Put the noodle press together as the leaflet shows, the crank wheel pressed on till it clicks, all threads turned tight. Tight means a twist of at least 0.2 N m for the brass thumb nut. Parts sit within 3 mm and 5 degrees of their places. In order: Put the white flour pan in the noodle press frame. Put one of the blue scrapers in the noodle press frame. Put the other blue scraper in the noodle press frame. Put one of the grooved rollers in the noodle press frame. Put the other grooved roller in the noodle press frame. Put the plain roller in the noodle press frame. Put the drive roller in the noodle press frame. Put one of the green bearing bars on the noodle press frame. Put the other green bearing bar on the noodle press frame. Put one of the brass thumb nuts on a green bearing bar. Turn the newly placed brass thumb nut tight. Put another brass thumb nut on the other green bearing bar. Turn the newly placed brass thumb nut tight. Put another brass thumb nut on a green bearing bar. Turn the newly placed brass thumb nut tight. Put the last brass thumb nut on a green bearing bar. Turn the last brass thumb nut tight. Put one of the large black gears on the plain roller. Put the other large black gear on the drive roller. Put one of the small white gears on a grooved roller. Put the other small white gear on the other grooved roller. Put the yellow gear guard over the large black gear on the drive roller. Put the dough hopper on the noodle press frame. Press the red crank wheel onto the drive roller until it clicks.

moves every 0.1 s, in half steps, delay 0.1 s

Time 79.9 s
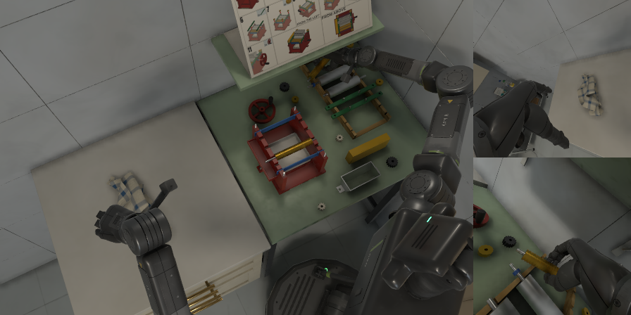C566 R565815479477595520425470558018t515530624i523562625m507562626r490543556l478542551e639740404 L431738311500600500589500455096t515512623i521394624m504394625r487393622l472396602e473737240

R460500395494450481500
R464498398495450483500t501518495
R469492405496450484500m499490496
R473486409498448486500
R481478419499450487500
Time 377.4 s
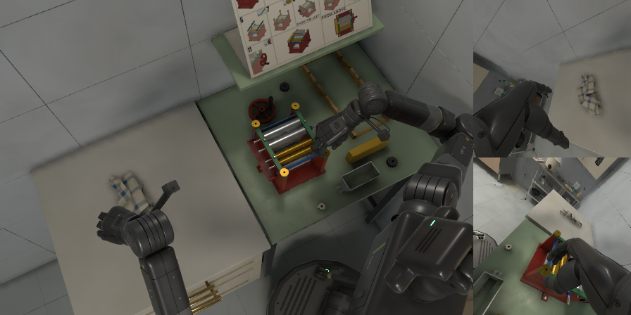C566 R560792386496600499408496460032t515523624i524570626m506570626r490540566l478539559e653773386 L433738310500600500589500455096t515512623i521394624m504394625r487393622l472396602e474737240

R518500523490536517500t500493500i500507500m501507500
R522504532490540517500m500507500
R520512552492546516500
R513522573492550516500
R502532592492550516500
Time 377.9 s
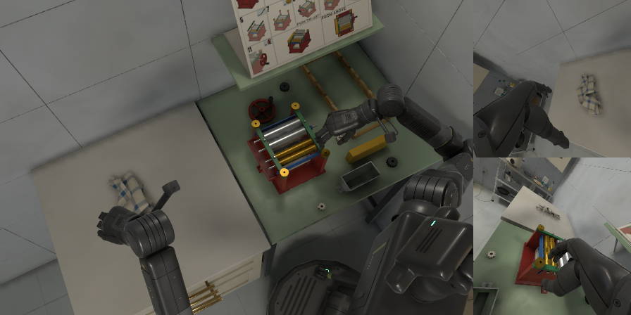C566 R563793393481598494402481492045t515517624i524577626m506577626r490540566l478539559e657785371 L433738310500600500589500455096t515512623i521394624m504394625r487393622l472396602e474737240

R488540600493544514500
R474542604495538509500
R464542606495532504500
R457540605496528502500
R455538599498526501500
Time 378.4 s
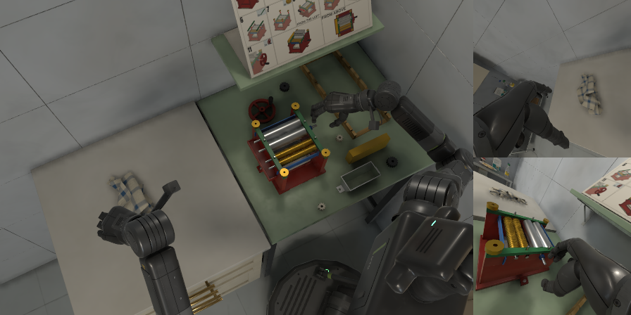C566 R560802418470595496408472528046t515517624i524577626m506577626r490540566l478539559e653791370 L433738310500600500589500455096t515512623i521394624m504394625r487393622l472396602e474737240

R450536599498524501500
R448538604497524499500
R444540610497524497500
R441540613496524495500
R441540613493526494500
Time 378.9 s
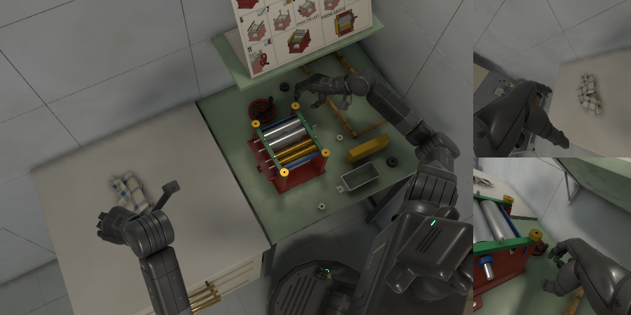C566 R546814447470595499417475550046t515517624i524577626m506577626r490540566l478539559e634789386 L433738310500600500589500455096t515512623i521394624m504394625r487393622l472396602e474737240

R442540611492528492500
R450534593494526490500
R461524568493522488500
R479512537496514491500
R493502514
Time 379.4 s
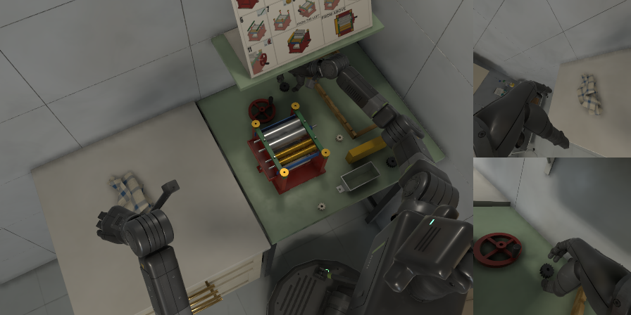C566 R535823469476597497426484566046t515517624i524577626m506577626r490540566l478539559e614786395 L432738311500600500589500455096t515512623i521394624m504394625r487393622l472396602e474737239

R500496500502502499500
hold
hold
hold
hold
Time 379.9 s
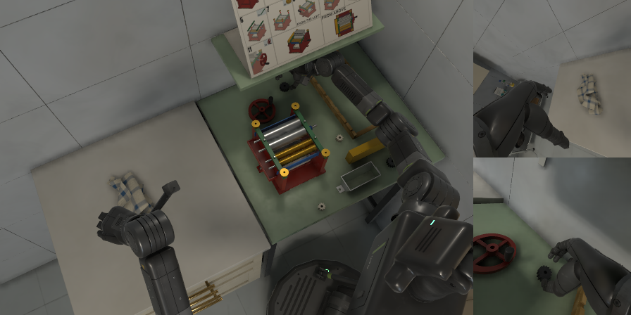C566 R534824471478597497428486568046t515517624i524577626m506577626r490540566l478539559e611785396 L433738310500600500589500455096t515512623i521394624m504394625r487393622l472396602e474737239

hold
R502502499498500496500
R502508499495500493500
R499512498494500492500
R498514496494500492500
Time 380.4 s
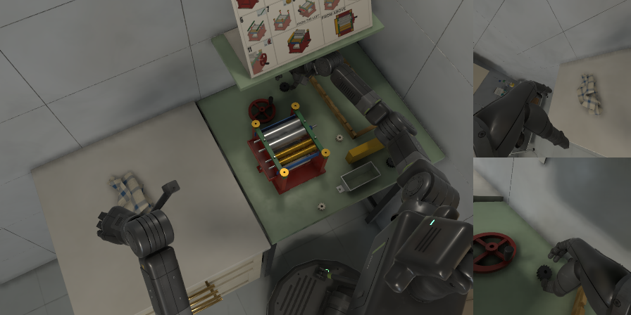C566 R534825471480598496428488569046t515517624i524577626m506577626r490540566l478539559e610784396 L433738310500600500589500455096t515512623i521394624m504394625r487393622l472396602e474737239

R499514498492500492500
R499514498492500492500
R499510498492500492500
R498508496495500493500
R500504496496500495500
